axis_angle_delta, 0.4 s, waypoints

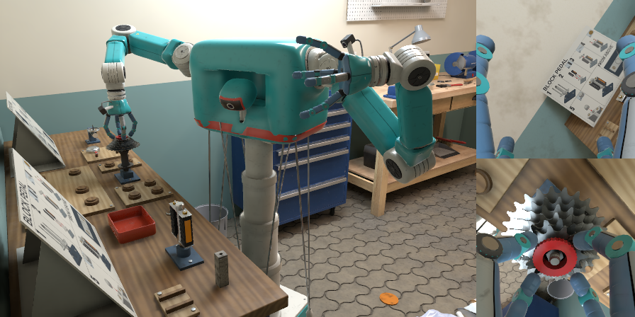R 275 -397 1028, 0 0 -100, -41 -91 0, 47, tips 0 -31 123, 30 0 123, 0 29 123, -30 0 123. L 371 368 1286, 63 -78 -7, -78 -62 -5, 126, tips 0 73 123, 73 0 123, 0 -73 123, -73 0 123. Base. Camera 1057 740 1397, -74 -58 -34, -61 79 -2

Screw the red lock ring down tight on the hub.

right position: 0.1 0.0 0.0; rotation: 0.00 0.00 1.00 49.8; gripper: 4.6; thumb: 0.0 0.0 0.0; index: 0.0 0.0 0.0; middle: 0.0 0.0 0.0; ring: 0.0 0.0 0.0
left position: 0.0 0.0 0.0
base: 0.0 0.0 0.0
